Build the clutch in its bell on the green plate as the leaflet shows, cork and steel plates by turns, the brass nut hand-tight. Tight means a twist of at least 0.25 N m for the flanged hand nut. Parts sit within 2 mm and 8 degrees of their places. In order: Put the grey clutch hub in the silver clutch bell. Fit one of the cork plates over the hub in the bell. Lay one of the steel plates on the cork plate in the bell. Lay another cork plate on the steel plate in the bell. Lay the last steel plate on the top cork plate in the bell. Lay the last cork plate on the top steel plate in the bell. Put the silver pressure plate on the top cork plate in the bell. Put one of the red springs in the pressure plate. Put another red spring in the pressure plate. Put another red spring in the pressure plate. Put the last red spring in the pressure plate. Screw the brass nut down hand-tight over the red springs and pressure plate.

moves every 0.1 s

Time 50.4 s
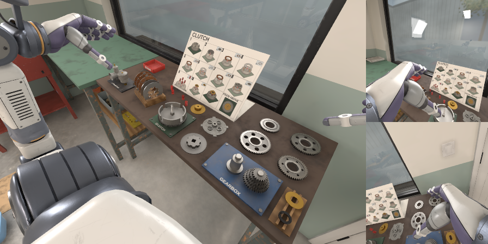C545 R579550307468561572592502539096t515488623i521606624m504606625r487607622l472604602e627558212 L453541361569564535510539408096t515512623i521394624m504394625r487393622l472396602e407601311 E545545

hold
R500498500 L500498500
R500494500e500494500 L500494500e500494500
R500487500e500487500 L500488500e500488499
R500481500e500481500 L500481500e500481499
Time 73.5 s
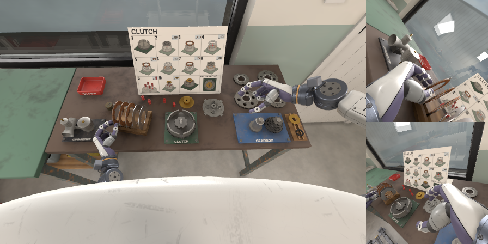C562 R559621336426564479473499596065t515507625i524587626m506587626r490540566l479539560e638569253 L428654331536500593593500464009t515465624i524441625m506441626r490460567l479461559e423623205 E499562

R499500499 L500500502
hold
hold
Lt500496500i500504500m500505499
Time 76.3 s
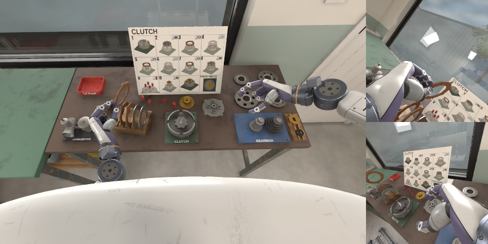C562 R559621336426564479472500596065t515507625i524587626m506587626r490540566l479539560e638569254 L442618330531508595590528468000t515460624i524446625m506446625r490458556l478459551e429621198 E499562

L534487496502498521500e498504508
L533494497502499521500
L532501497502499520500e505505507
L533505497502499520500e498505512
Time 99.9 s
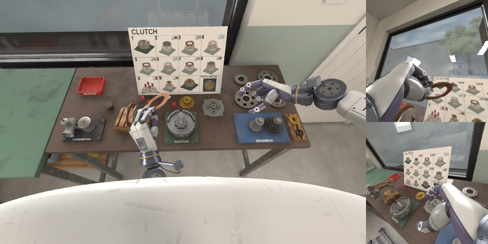C562 R559622336426564479472500596065t515507625i524587626m506587626r490540566l479539560e638569254 L476622325514520597551583476000t515460624i524447626m507446625r490457556l478458551e421626216 E499562

L530517497501498520500
L530517497501498520500
L530518497501498520500
L530518496501499520500e514506509
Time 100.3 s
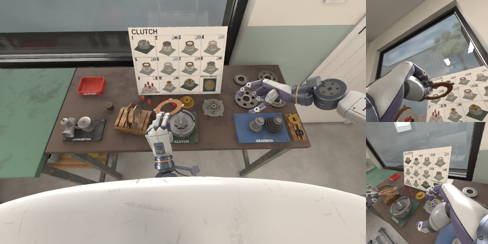C562 R559622336426564479472500596065t515507625i524587626m506587626r490540566l479539560e638569254 L487628324507521598530593478000t515460624i524447626m507446625r490457556l478458551e429629219 E499562

L530518497502499520500t502487495m499507496e515505510
L529520497502498519500e516504509
L524523497501498516500
L516525498500499511500
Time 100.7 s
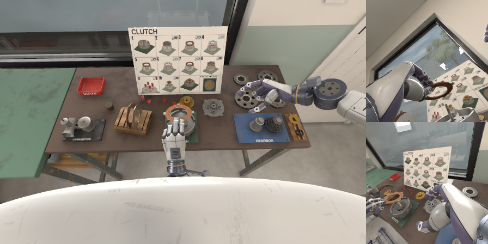C562 R559622336426564479472500596065t515507625i524587626m506587626r490540566l479539560e638569254 L498636323499519598506598481000t515460624i524447626m506446625r490457556l478458551e435630222 E499562

L508526499500500506500
L503525500
L500518500
L500509500
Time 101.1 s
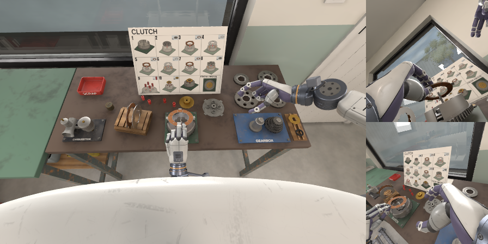C562 R559622336426564479472500596065t515507625i524587626m506587626r490540566l479539560e638569254 L500645322498519598500598481000t515460624i524447626m506446625r490457556l478458551e438631225 E499562

hold
hold
hold
L499503500500501499500
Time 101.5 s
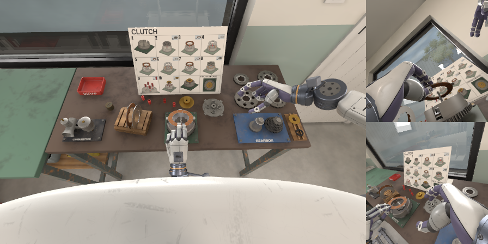C562 R559622336426564479472500596065t515507625i524587626m506587626r490540566l479539560e638569254 L500646322498519598501598481000t515460624i524447626m506446625r490457556l478458551e438631225 E499562

L499507500500502498500
L499510500501502497500
L500510500501502498500
L500510500
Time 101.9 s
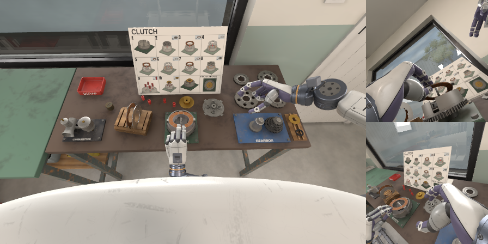C562 R559622336426564479472500596065t515507625i524587626m506587626r490540566l479539560e638569254 L500649322501518598503598482000t515460624i524447626m506446625r490457556l478458551e438631227 E499562

L500509500
L500509500498500500500
L500508500495500500500
L500508499492500500500
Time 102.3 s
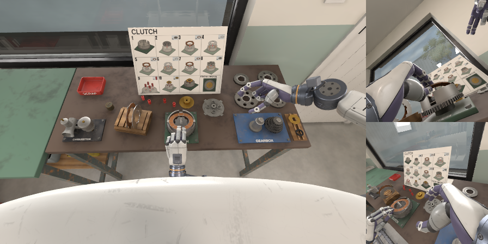C562 R559622336426564479472500596065t515507625i524587626m506587626r490540566l479539560e638569254 L500652322501521598503598479000t515460624i524447626m506446625r490457556l478458551e439631227 E499562

L500507499491500500500
L500507499491500500500
L500508500491500500500
L500505500
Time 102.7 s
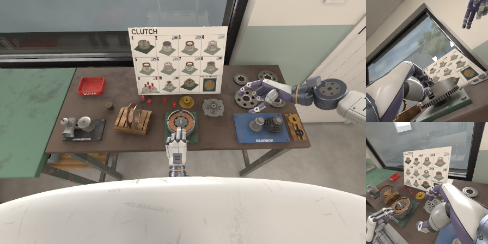C562 R559622336426564479472499596065t515507625i524587626m506587626r490540566l479539560e638569254 L500656322501533595503594467000t515461624i524447625m506446625r490457556l478458551e439631223 E499562

Lt502487496i499506498e497500501
L500500500499500500500
L500500500
hold
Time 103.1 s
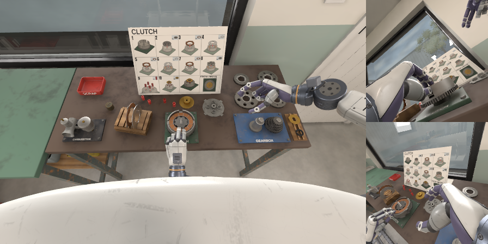C562 R559622336426564479472500596065t515507625i524587626m506587626r490540566l479539560e638569254 L500656322501535594503594465000t515461624i524447626m506447624r490457556l478458551e438631223 E499562

Lt501493498i499503499m500503499
L500499500t500500499i499500500m500501500
L500498500t500502500i500498500m500498500
L500497500t500504500i500496500m500496500
L500498498t500505500i500493500m500494500r500501502l500501501
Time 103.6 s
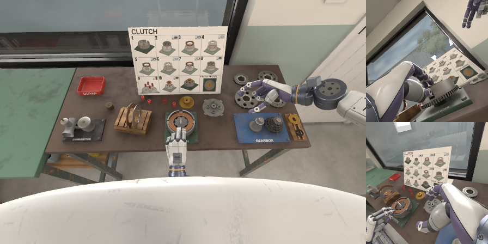C562 R559622336426564479472500596065t515507625i524587626m506587626r490540566l479539560e638569254 L500656322501535594503594465006t514465624i524444626m506443625r490458556l478458551e438631223 E499562

L500499493r501503503l501503503
L500500489t501503500i500497500r500502506l501502505
L501500488t501502500r500501504
L501499489r500500503l500500502
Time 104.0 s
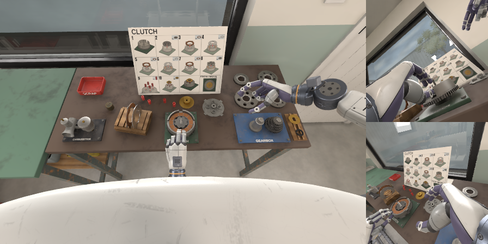C562 R559622336426564479472499596065t515507625i524587626m506587626r490540566l479539560e638569254 L500655318501535594503594465013t515468624i524440626m506440625r490460562l479461556e437630220 E499562

L500500489t500499500r500500502l500500502
L500500490r500500502
Lr500500502
Lr500500502l501500502
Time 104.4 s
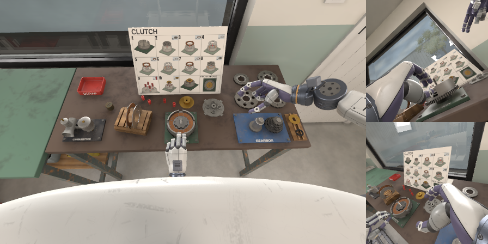C562 R559622336426564479472499596065t515507625i524587626m506587626r490540566l479539560e638569254 L500655315501535594503594465013t515467624i524440626m506440625r490460564l478461557e437630218 E499562

Lr500500502
hold
L499499500t500499500i500501500l500500501
L496495497501501503500t500495499i500503499m500501500
L491491494501502508500t500499500i500501500m500499501
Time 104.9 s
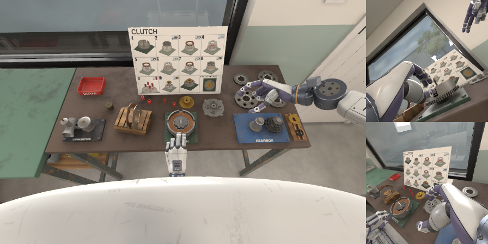C562 R559622336426564479472500596065t515507625i524587626m506587626r490540566l479539560e638569254 L499655315501535594502594465010t515466624i524441625m506440625r490460566l479461559e436629218 E499562

L485493495502503514500t500495498i500503499m500502499
L480498499502504518500t500501500i500499500m500499500
L476501502502504520500m500501500
L476502503502505520500i500499501
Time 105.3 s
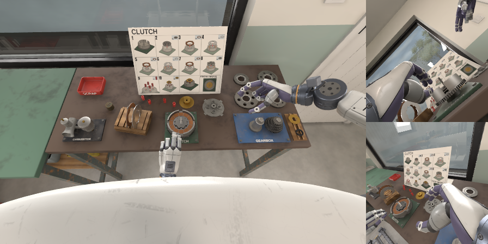C562 R559622336426564479472499596065t515507625i524587626m506587626r490540566l479539560e638569254 L492653314498532595479592468009t515464624i524441625m506440625r490460566l479461559e426627216 E499562

L476502502503505520500e467492504
L476502502503505521500e468491505
L476502502503504521500e470489503
L476503503502504521500
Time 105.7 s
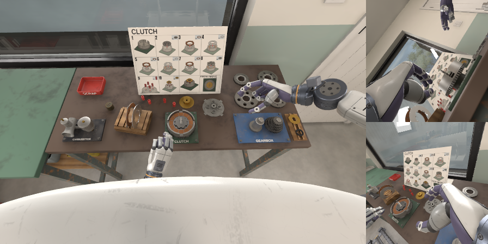C562 R559621336426564479472500596065t515507625i524587626m506587626r490540566l479539560e638569254 L483654315496528596452584474009t515465624i524441626m506441625r490460566l479461559e413624217 E499562

L476503502502504520500
L477503502502505520500
L477502502502505520500
L476502503502505521500
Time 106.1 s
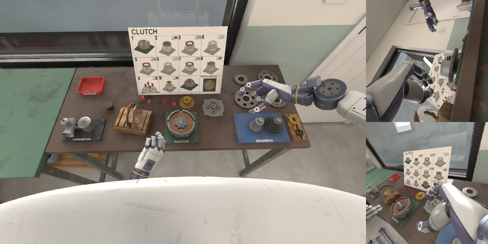C562 R559622336426564479472500596065t515507625i524587626m506587626r490540566l479539560e638569254 L474654316495524597432570479009t515465624i524441626m506441625r490460566l479461559e403618217 E499562

L476502502503504521500
L476503502503504521500
L476503502502504520500
L476502503502505520500
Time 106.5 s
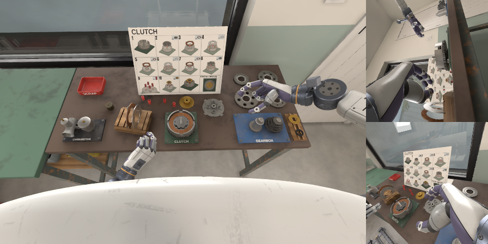C562 R559622336426564479472500596065t515507625i524587626m506587626r490540566l479539560e638569254 L465655317494519598414548485009t515465624i524441626m506441625r490460566l479461559e394612218 E499562

L476502503502505520500e476482506
L476502503502505521500e477482506
L476502503503504521500e480482505
L477502505503504520500e484484504
